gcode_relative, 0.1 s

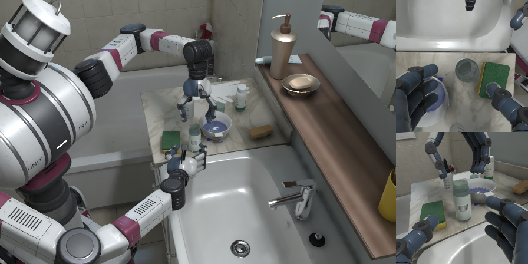R 367 336 107, -36 90 -23, 93 37 0, 65, tips 0 -42 145, 23 40 146, 0 40 146, -23 40 146. L 318 463 138, 15 -24 -96, -75 -66 5, 67, tips 0 43 145, 23 -41 146, 0 -42 147, -23 -42 147. Camera 893 -461 1084, -38 62 -68, 85 53 1

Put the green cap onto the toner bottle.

T1 G91 G1 X0.0 Y0.0 Z0.0 A0.0 B0.0 C0.0 S65.1
T2 G91 G1 X-2.0 Y11.7 Z-0.1 A-0.1 B2.2 C7.3 S67.0
